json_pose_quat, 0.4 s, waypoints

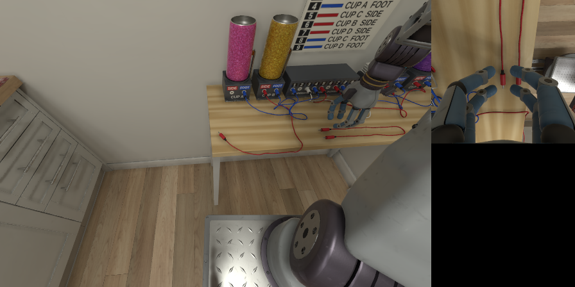R 714 -260 59, 0 -1 -100, -100 -9 0, 22, tips 19 -19 147, 18 19 147, -18 19 147, -18 -19 147. Base. Head 0 55. Camera 304 190 493, 58 0 -82, 0 -100 0
{"arm": {"position": [0.714, -0.260, 0.059], "rotation": [0.004, 0.738, -0.675, 0.002], "gripper": 0.022, "thumb": [0.019, -0.019, 0.147], "index": [0.018, 0.019, 0.147], "middle": [-0.018, 0.019, 0.147], "ring": [-0.018, -0.019, 0.147]}, "base": [0.000, 0.000, 0.000], "head": [0.000, 0.957]}

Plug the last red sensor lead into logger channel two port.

{"arm": {"position": [0.714, -0.260, 0.029], "rotation": [0.004, 0.738, -0.675, 0.001], "gripper": 0.017, "index": [0.018, 0.018, 0.147], "middle": [-0.018, 0.017, 0.147], "ring": [-0.018, -0.018, 0.147]}}
